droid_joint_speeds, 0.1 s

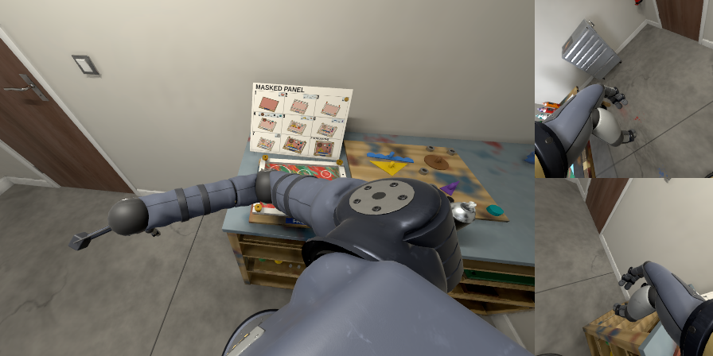R joints 51 15 -67 101 16 -99 77, 537 -17 965, 0 0 -100, 98 -22 0, 35, tips 14 22 124, 23 72 126, 6 72 126, -10 40 66, -21 39 60. L joints 99 69 -84 104 67 -90 64, 544 401 1183, -7 -3 -100, -85 -52 8, 52, tips 15 -13 124, 24 -80 125, 6 -80 125, -10 -40 66, -21 -40 59. Torso joints 789. Base. Head -46 49. Camera 105 -55 1498, 46 -47 -75, -72 -70 0

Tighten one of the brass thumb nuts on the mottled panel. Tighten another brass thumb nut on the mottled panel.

[0.00, 0.00, 0.00, 0.00, 0.00, 0.00, 0.00, 0.63, 0.000, 0.000, 0.000, 0.000, 0.000, 0.000, 0.000, 0.000, 0.000, 0.000, 0.000, 0.000, 0.000, 0.000, 0.000, 0.00, 0.00, 0.00, 0.00, 0.00, 0.00, 0.00, 0.46, 0.000, 0.000, 0.000, 0.000, 0.000, 0.000, 0.000, 0.000, 0.000, 0.000, 0.000, 0.000, 0.000, 0.000, 0.000, 0.000, 0.000, 0.000, -0.65, 0.00, 0.00]
